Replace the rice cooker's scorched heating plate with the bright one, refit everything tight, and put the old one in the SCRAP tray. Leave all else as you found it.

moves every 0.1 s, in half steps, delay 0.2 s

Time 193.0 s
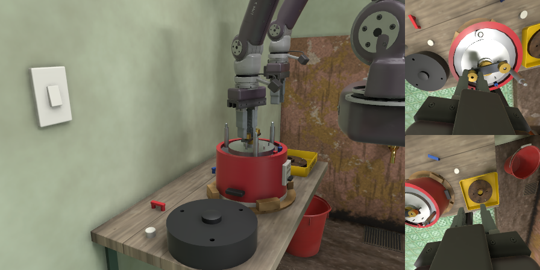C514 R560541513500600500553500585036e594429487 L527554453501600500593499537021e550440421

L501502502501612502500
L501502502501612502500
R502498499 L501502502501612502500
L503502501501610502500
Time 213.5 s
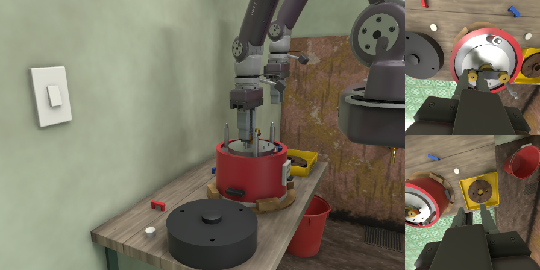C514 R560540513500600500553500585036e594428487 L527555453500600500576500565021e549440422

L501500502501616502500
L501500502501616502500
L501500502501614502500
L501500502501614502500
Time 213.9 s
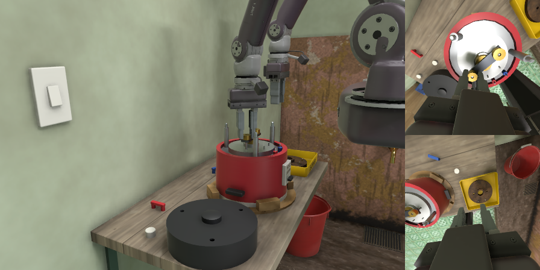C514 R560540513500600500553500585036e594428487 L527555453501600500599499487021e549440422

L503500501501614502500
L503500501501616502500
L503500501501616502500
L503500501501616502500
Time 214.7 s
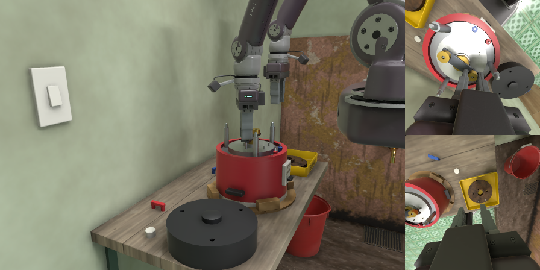C514 R560540513500600500553500585036e594428487 L527555454500600499477500403021e549440422

L502500499500568500500
L502500499500526500500
hold
hold
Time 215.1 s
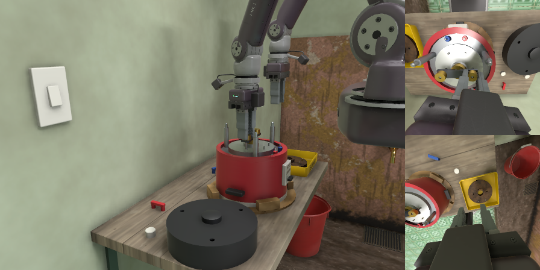C514 R560540513500600500553500585036e594428487 L527555454500600499432500427021e549440422

L502500499500500500511
hold
hold
hold
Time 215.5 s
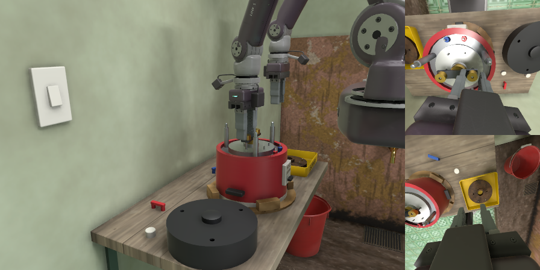C514 R560541513500600500553500585036e594428487 L527555454500600499431500427032e549440422

L501498497500492500500
L501498497500452500500
L501498497502410499500
L502498499502390499500
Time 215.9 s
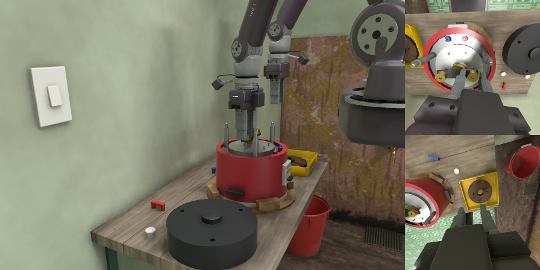C514 R560540513500600500553500585036e594428487 L527555454500600499442500418032e549440422

L502498499500386500500
L501498497500386500500
L501498497500386500500
L501498497500384500500
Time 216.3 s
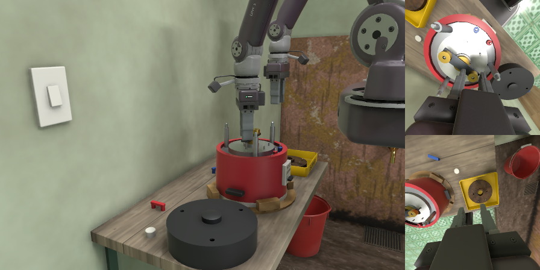C514 R560541513500600500553500585036e594428487 L527555454500600500520500402032e549440422

L501500497500384500500
L501500497500386500500
L501498497502386499500
L502498499502386499500
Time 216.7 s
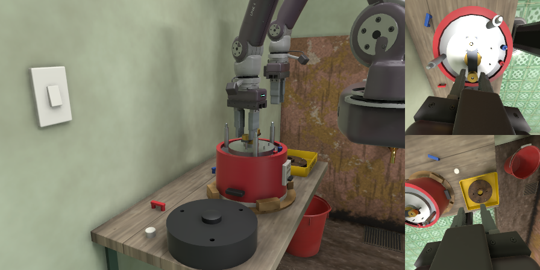C514 R560540513500600500553500585036e594428487 L527555454500600500586500449032e549440422

L502498499501386497500
L501498497499386498500
L501498497500384500500
L501500497500384500500
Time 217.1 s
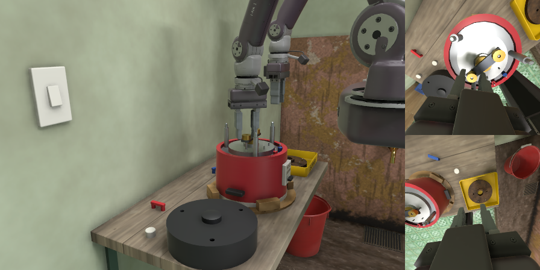C514 R560540513500600500553500585036e594428487 L527555454500600500598500520032e549440422

L501500497502386499500
L501498497502386499500
L501498497502384499500
L502498499500386500500
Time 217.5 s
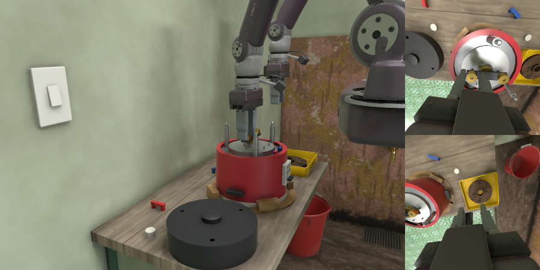C514 R560541513500600500553500585036e594428487 L527555454500600500542500591032e549440422

L502498499500386500500
L502498499502386499500
L501498497502384499500
L501500497502384499500
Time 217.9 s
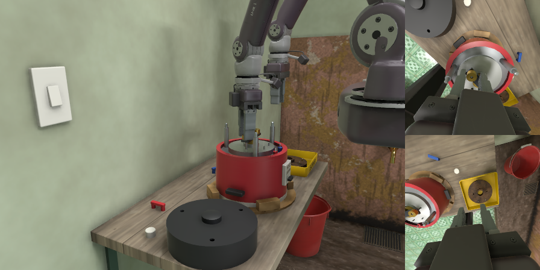C514 R560541513500600500553500585036e594428487 L527555454500600500461500592032e549440422

L501500497502386499500
L501498497500386500500
L499498498500392500500
L499498498500432500500
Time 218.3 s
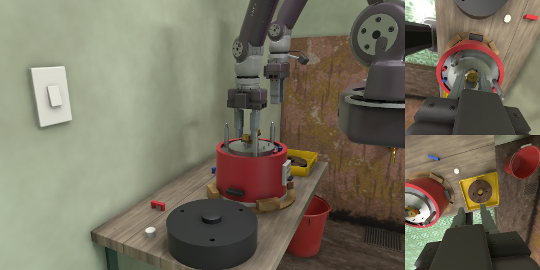C514 R560541513500600500553500585036e594428487 L527555454500600500409500542032e549440422

L501498497500474500500
hold
L501498497502500499468
hold
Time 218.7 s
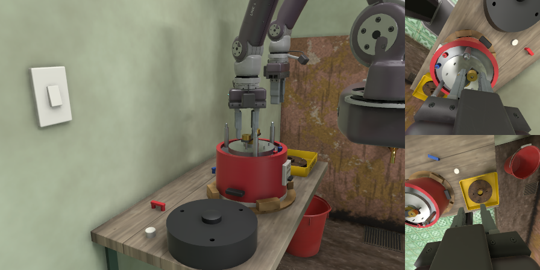C514 R560541513500600500553500585036e594428487 L527555454500600499400500502032e549440422

L501500497500502500500
hold
L502500499500508500500
L502500499500544500500
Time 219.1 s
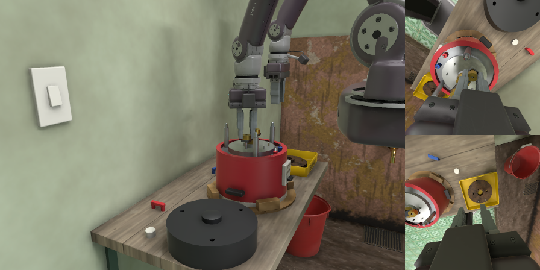C514 R560540513500600500553500585036e594428487 L527555454500600500400500502021e549440422

L502500499500584500500
L502500499500606500500
L502500499498610501500
L500500500499610503500
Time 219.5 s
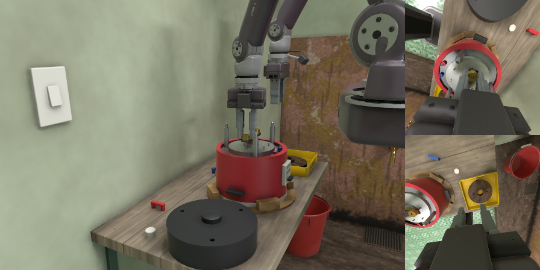C514 R560540513500600500553500585036e594428487 L527555454500600500414500551021e549440422

L500500500501610502500
L500500500500610500500
L500500500500610500500
L500500500500610500500
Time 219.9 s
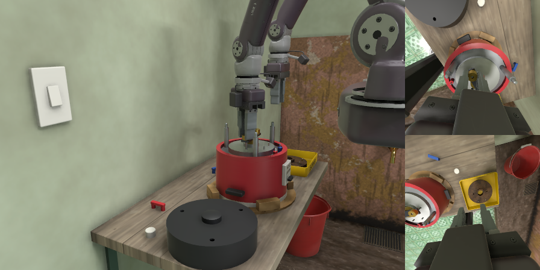C514 R560540513500600500553500585036e594428487 L527555454500600500476500597021e549440422

L500500500500610500500
L500500500501610502500
L501500502501610502500
L501500502501610502500
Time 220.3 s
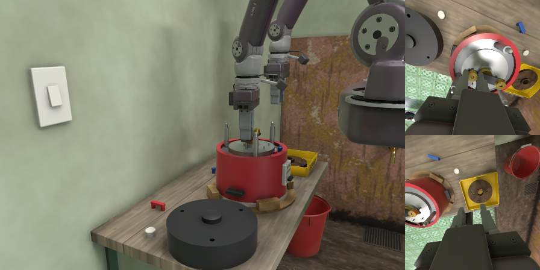C514 R560540513500600500553500585036e594428487 L527555453500600500545500589021e549440422

L501500502501610502500
L501500502501610502500
L501500502501610502500
L501500502501610502500
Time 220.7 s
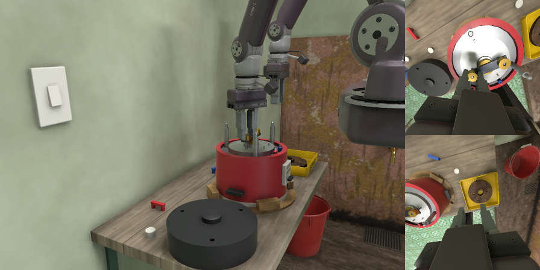C514 R560540513500600500553500585036e594428487 L527555453501600500595499530021e549439422

L501500502501610502500
L503500501501610502500
L503500501501610502500
L503500501501610502500
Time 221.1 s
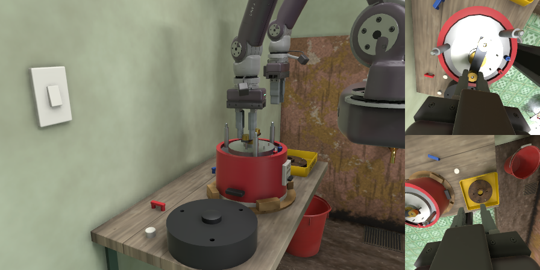C514 R560540513500600500553500585036e594428487 L527555453501600500583499444021e549440422

L503500501501610502500
L503500501501612502500
L503500501501606502500
L503500501500568500500
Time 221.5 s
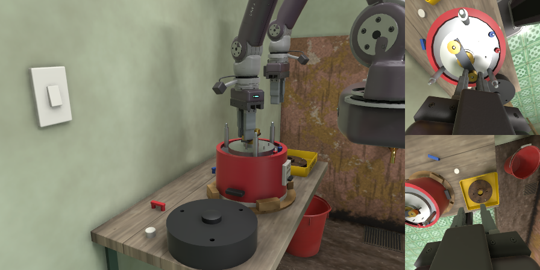C514 R560540513500600500553500585036e594428487 L527555454500600500518500402021e549440422

L503500501500528500500
hold
hold
L503500501502502499514
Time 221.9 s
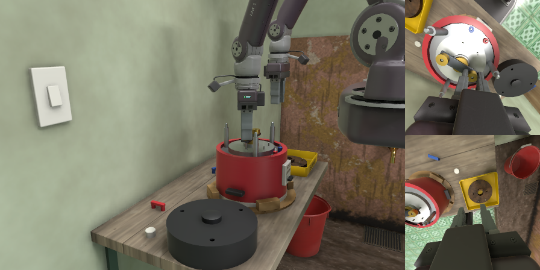C514 R560540513500600500553500585036e594428487 L527555454500600499489499401022e549440423

hold
L502500499500502500500
L501498497
R500496494500490500500 L501488497500498500500
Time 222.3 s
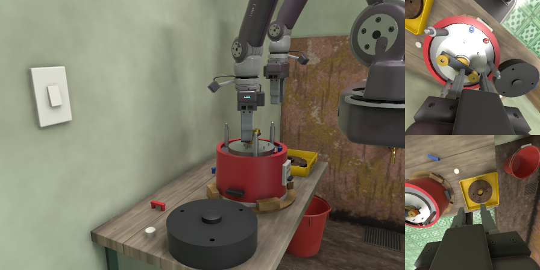C514 R560541513500600500553500585036e594428487 L527556454500600500488500401036e549440423

R497494491500474500500 L501470497500494500500
R491492478500454500500 L494460496500480500500
R481490462500432500500 L483466493500458500500
R471492444500418500500 L465480489500436500497
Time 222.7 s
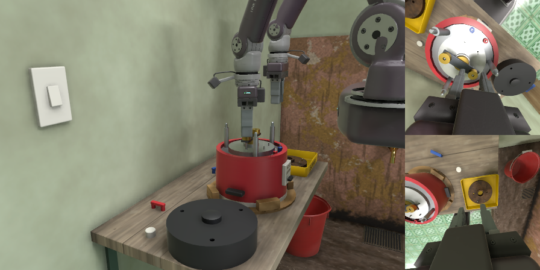C514 R559540511500600500537500593036e594428486 L527551454500600500494500400036e550437420

R465494433500410500500 L444496485502420499500
R462498428500408500500 L430510481500410500500
R461502427498406501500 L425522476500408500500
R460504425498406501500 L420530476501408502500
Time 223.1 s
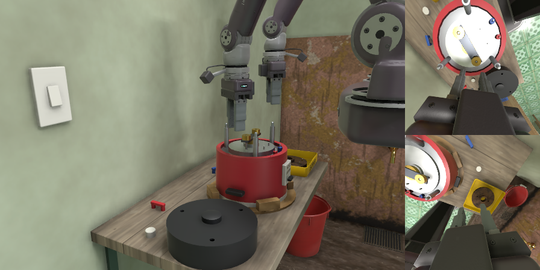C514 R552539499500600501475499597036e591427480 L516549451501600500547500412033e545438418

R460506425498406501500 L418536476501406502500
R460510425498406501500 L417542477499406503497
R464516428498408501500 L415546478499408503500
R465520433498410501500 L415552478501408502500
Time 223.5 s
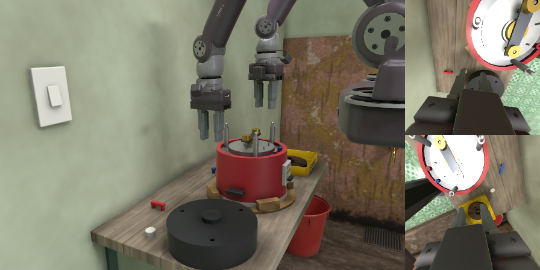C514 R543540483500600501419500558036e585429473 L499557447501600500592499461030e533446419

R470526442498412501500 L417556477501406502500
R479530456498426501500 L418562476501406502500
R487528473498446501500 L421568478501406502500
R496520487498468501500 L430572481501410502497
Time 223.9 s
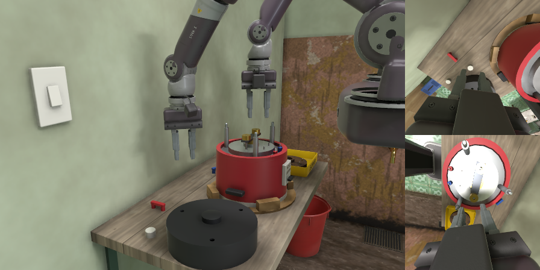C514 R536546472501600500400501501036e578433467 L481569443501600500596499528030e520459418

R501510496498486501500 L440574484501414502500
L456568489501428502500
L477556493501446502500
L491536497501466502500
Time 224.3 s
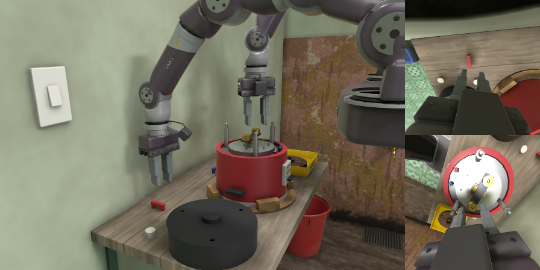C514 R535549470500600500401500486036e576435467 L468584439501600500562499578027e511477417

R503498501 L500516500
hold
L503498501
hold
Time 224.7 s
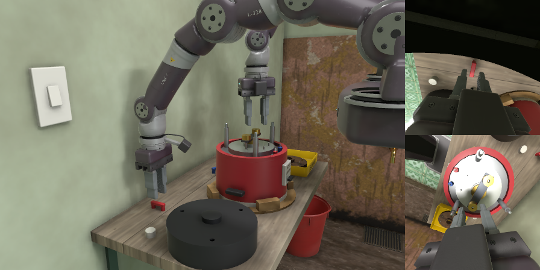C514 R535549470500600500401500486036e576435467 L467589439501600500550499587027e510482417

hold
hold
L503498501
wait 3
R504510499 L503516501
R504524499 L504532501501502502500
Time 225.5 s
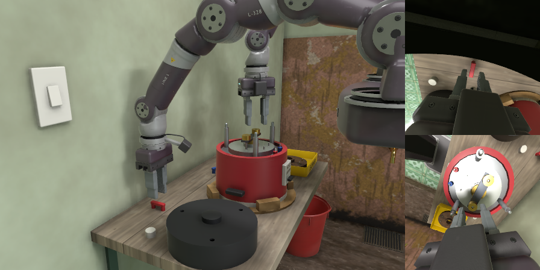C514 R535549470500600500401500486036e576435467 L467589439501600500550499587027e510482417

R502528499 L504538501
R502522499 L502528499500502500500
R502510499 L502516499
hold
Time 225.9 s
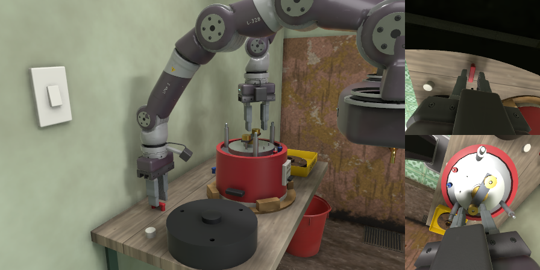C514 R535554470501600500401500486036e573438467 L467596440500600500551499586027e509488417

hold
R503500501501500502464 L502496499501500502473
R503500501
R502498499500500500500 L502498499
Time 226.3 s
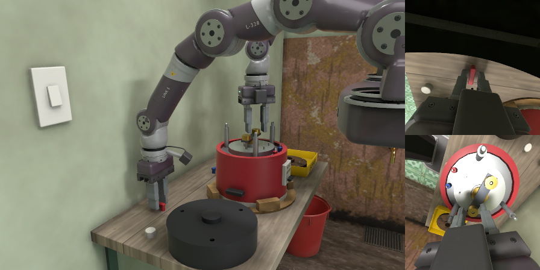C514 R535554470500600500401500486036e573439467 L467597439500600501551499586025e509488417

hold
R504498499500508500500
R502498499500544500500
R502498499500582500500
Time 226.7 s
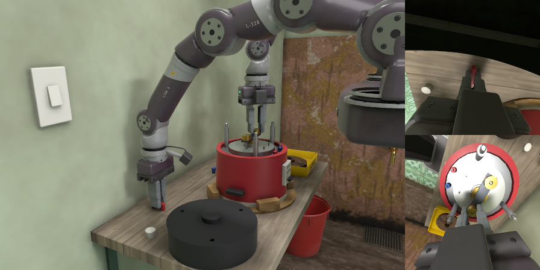C514 R535554470500600500401500488021e573439467 L467597440500600501551500586010e509488417

R502498499500604500500
R502498499500608500500
R502498499502608499500
R502498499502608499500
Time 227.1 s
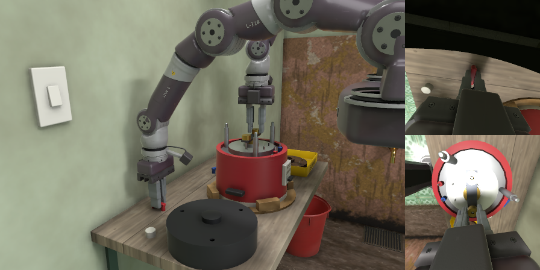C514 R535554470500600500415500553021e573439467 L467597439500600501551499586010e509488417

R502498499500608500500
R502498499500608500500
R502498499500608500500
R502498499500608500500
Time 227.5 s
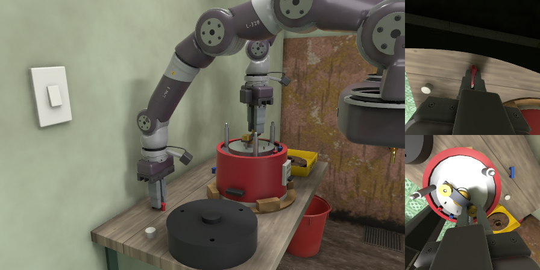C514 R535554470500600500467500595021e573439467 L467597439500600501551499586010e509488417

R502498499500608500500
R502498499500608500500
R502498499500610500500
R502498499502610499500
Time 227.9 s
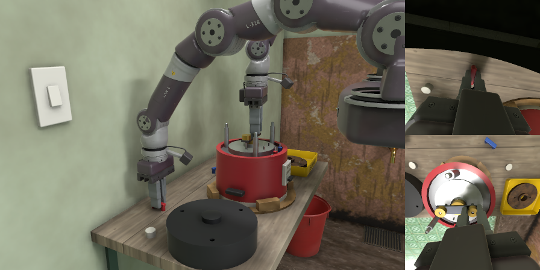C514 R535554470500600500552500586021e573439467 L467597439500600501551499586010e509488417

R502498499502608499500
R502498499500608500500
R502498499500610500500
R502498499500610500500
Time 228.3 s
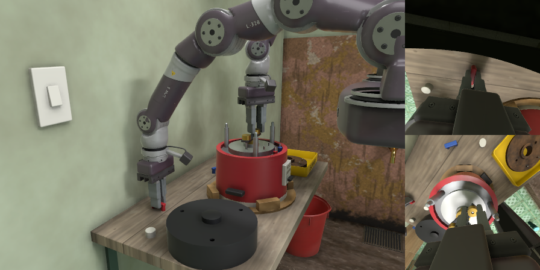C514 R535555470500600500597500525021e573439467 L467597439500600501551499586010e509488417

R502498499502610499500
R502498499502610499500
R502498499500612500500
R503498501501604502500
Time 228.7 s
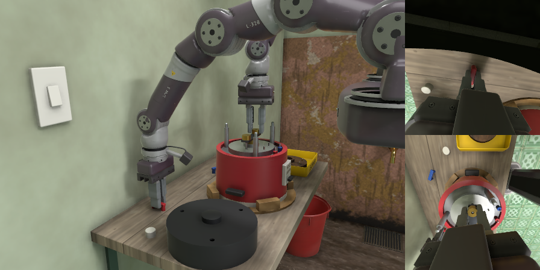C514 R535555470500600500586500450022e573439467 L467597439500600501551499586010e509488417

R504498501500568500500
R504498499500528500500
hold
hold
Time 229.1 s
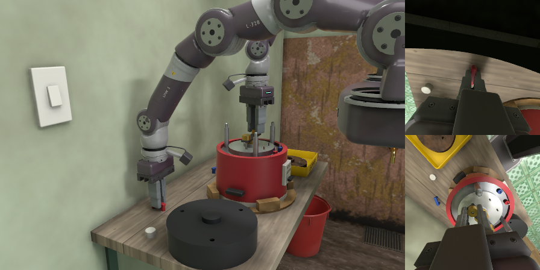C514 R535554470500600500551500414022e573439467 L467597439500600501551499586010e509488417

R502498499500500500514
hold
hold
hold
